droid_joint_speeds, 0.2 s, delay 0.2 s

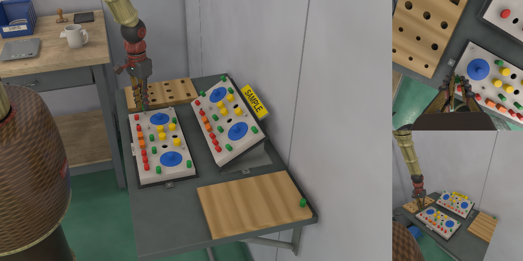R joints -48 30 45 83 0 23 8, 392 399 79, 0 -1 -100, 64 -77 0, 13. Torso joints 430. Base. Camera 547 -825 848, 2 80 -60, 100 -6 -4

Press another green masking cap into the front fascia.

[0.01, 0.12, 0.02, -0.08, 0.00, -0.07, -0.01, 1.00, 0.000, 0.000, 0.000, 0.00]
